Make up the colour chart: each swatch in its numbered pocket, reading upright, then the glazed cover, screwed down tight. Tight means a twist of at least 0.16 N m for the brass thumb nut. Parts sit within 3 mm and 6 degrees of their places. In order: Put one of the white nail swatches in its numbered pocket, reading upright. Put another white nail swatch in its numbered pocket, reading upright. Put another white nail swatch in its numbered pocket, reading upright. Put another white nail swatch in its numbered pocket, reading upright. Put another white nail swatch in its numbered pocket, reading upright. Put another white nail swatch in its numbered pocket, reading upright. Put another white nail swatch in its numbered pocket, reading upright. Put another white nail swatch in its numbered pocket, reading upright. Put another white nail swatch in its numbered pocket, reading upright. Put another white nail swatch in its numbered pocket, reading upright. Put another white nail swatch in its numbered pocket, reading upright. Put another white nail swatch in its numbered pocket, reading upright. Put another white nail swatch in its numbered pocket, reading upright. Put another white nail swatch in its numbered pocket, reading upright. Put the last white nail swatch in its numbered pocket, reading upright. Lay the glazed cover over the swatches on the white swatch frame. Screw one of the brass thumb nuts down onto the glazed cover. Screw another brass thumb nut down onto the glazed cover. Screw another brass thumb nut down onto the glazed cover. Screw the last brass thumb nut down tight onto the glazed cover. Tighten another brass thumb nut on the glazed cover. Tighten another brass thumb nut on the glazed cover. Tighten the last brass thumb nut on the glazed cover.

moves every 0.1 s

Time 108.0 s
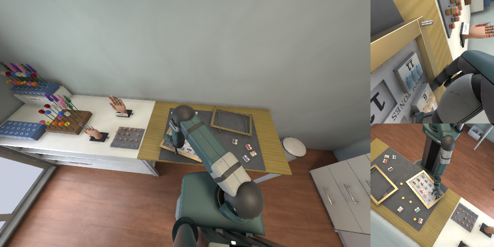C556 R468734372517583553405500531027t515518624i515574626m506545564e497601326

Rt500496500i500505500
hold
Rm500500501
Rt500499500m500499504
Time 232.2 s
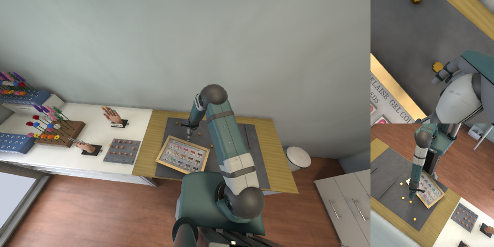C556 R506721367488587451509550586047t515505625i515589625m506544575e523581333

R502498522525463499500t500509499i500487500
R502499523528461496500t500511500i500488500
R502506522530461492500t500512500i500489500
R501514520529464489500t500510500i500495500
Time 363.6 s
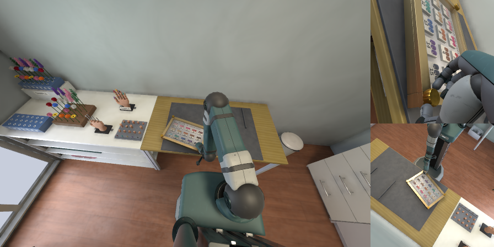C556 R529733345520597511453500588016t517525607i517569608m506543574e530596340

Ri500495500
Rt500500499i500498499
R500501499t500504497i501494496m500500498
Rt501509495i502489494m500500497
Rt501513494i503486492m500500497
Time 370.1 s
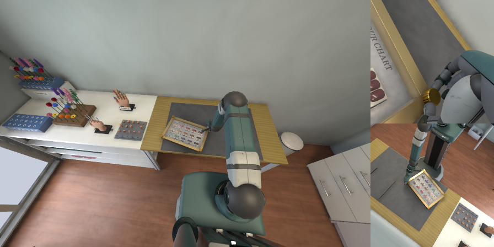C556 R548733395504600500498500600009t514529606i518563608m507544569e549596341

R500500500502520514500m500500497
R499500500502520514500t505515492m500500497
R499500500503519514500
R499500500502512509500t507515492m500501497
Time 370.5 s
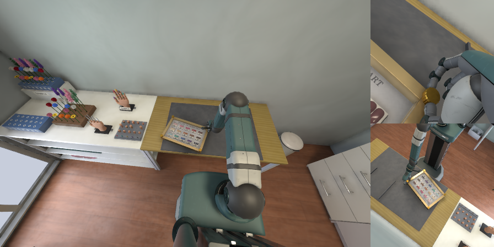C556 R547733395485599504526500597008t513530607i525562608m507544565e550597341

hold
Rt507515492i496484490
hold
hold
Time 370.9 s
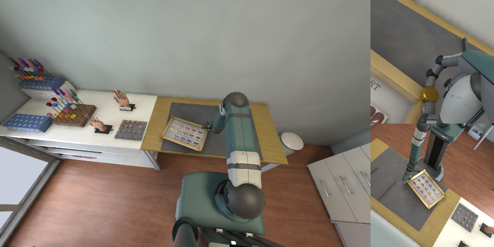C556 R547733395482598505530501595008t516530607i529561608m507545563e550597341

Rt506515491i492484489
Rt505514494i491486491
Rt502506497i494493496
R501500500t501499500i507498500
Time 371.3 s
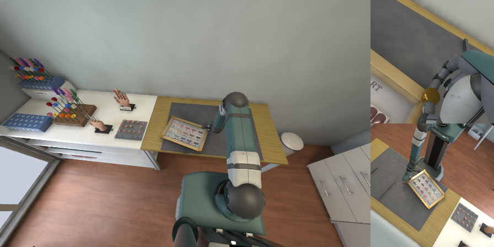C556 R547733396482598505529500596009t516530608i519563609m507545563e551597341

Rt500497499i511500499
Rt499494500i508502499
Rt499494500i499506499m500499504
Rt500497500i493506500m500498507
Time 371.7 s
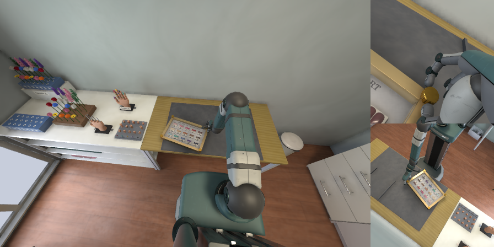C556 R548733396482598505530500595015t516525607i530565608m507544564e551597341

R500500500t501500499i490504500m500499509
Ri492501500
Rm500501504
R500499500i496499500
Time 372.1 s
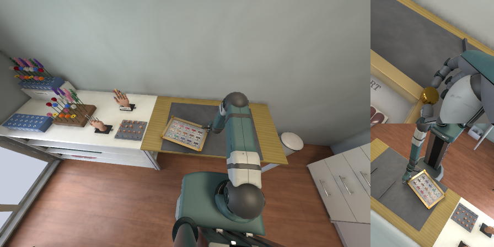C556 R547733396482598505530500596016t517525606i520569608m507543572e551597341

R500492500m500500502
R500484500i498500499
R500484500
hold
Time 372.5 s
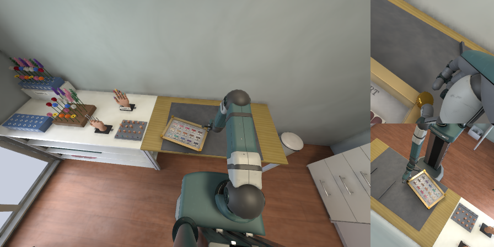C556 R547729396482598505530500596016t517525606i517569608m507543574e551593340

hold
hold
R499500500500494495500
R498500500500486490500
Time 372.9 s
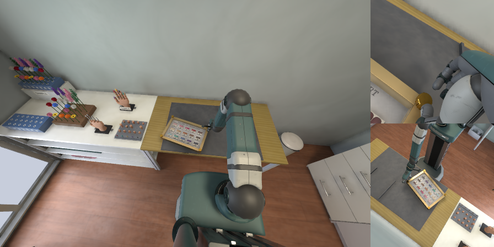C556 R547728396484599505527500596016t517525606i517569607m507543574e550592340

R497499500499474481500
R496500500498467476500
R496500501499470478500
R497500501499478484500
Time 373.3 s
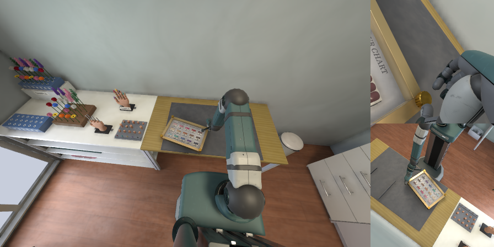C556 R547728396511599503488498599016t517525606i517569607m507543574e548592340

R498500500500489492500
R499499500500496497500
R500500499
hold
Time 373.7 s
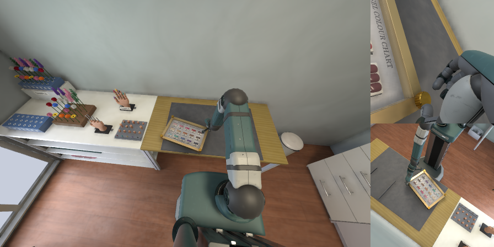C556 R547728396518598504477500597016t517525606i517569607m507543574e547591340

hold
hold
R501509501
R501517502
R501515501
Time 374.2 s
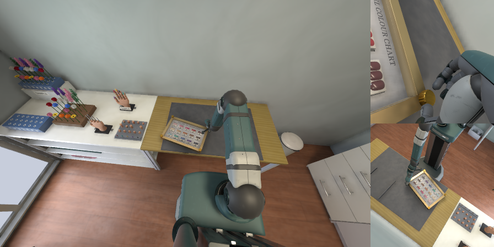C556 R547731396518598504477500597016t517525606i517569607m507543574e547595341

R500506501
hold
hold
Rt501505500i501495500
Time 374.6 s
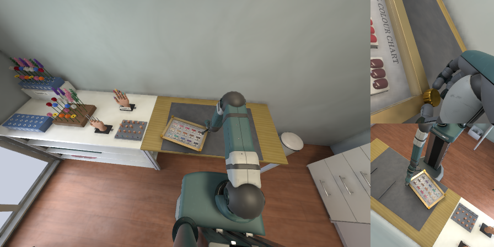C556 R547733396518598504477500597016t517525606i517569607m507543574e547596341

hold
hold
Rt500498500i500496501
Ri499500500
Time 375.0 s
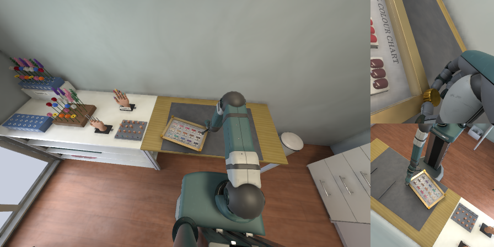C556 R547733396518598504477500597011t517528607i518564608m507543574e547596341

Rt500503498i500496498m500500499
R501500500t501510496i502492495m500500497
Rt501514494i502488493
Rt501512495i502488494m500500497
Rt501514495i502486494m500500497
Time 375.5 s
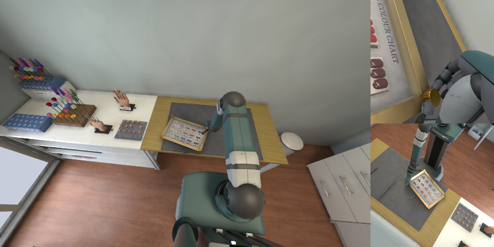C556 R547733396518598504477500597010t518529606i518563607m507543571e547596341

Rm500500497
Ri503486493m500500497
R501500500499504503500m500500497
R501501500499511508500
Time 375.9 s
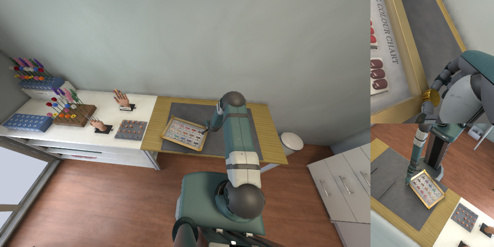C556 R547733396517598504479500598009t518529607i518563608m507543567e547596341

R501501500499517512500t501514493m500500497
R501501500499519513500
R501501500499519513500
R501501500500518513500m500501498
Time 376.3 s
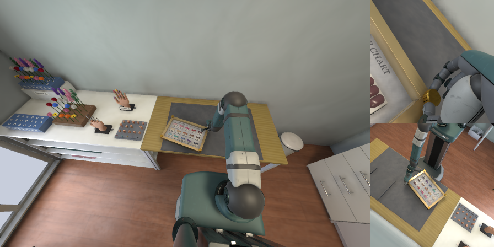C556 R547733396500600500503500600009t515529607i519563608m507543565e549596341

R501501500502519513500
R501501500503519513500
R501501500502515511500
Rt507513493m500501499
